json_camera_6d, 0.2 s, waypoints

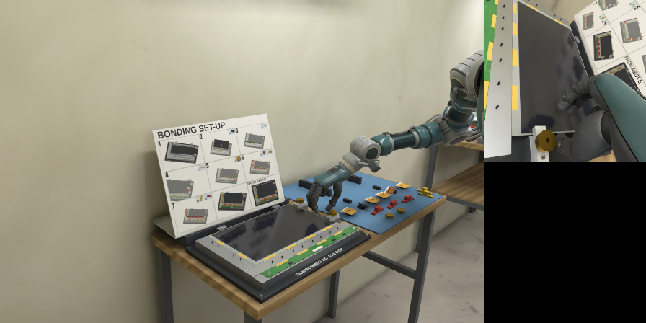R 252 144 1228, -14 95 26, -97 -8 -24, 30, tips 9 29 123, 24 74 126, 7 74 125, -10 41 66, -21 39 60. Base. Camera 565, 1 -95 -30
{"arm": {"position": [0.252, 0.144, 1.228], "rotation": [0.207, 0.290, -0.934, -0.968, -0.076, -0.238], "gripper": 0.030, "thumb": [0.009, 0.029, 0.123], "index": [0.024, 0.074, 0.126], "middle": [0.007, 0.074, 0.125], "ring": [-0.010, 0.041, 0.066], "little": [-0.021, 0.039, 0.060]}, "base": [0.000, 0.000, 0.000]}

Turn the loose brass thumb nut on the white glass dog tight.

{"arm": {"position": [0.265, 0.148, 1.222], "rotation": [0.209, 0.289, -0.934, -0.968, -0.073, -0.239], "gripper": 0.043, "thumb": [0.010, 0.016, 0.125], "index": [0.024, 0.074, 0.126], "middle": [0.007, 0.074, 0.125], "ring": [-0.010, 0.041, 0.066], "little": [-0.021, 0.039, 0.060]}, "base": [0.000, 0.000, 0.000]}
